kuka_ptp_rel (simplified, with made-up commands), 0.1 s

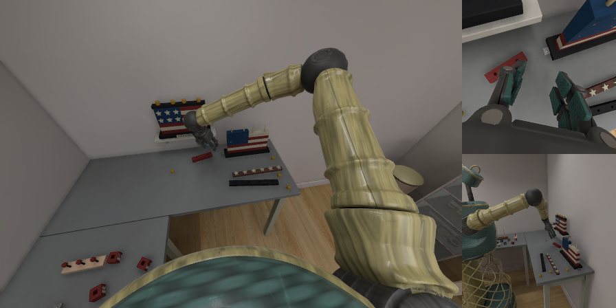R joints 112 19 55 100 -97 -71 116, 801 -37 163, 34 -26 -91, -59 -81 1, 53. Torso joints 674. Base. Head -12 44. Camera 131 -17 726, 71 -15 -69, -20 -98 0

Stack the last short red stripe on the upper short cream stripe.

PTP_REL {A1 -1.20, A2 -2.13, A3 0.32, A4 -2.55, A5 1.07, A6 -1.51, A7 3.41}
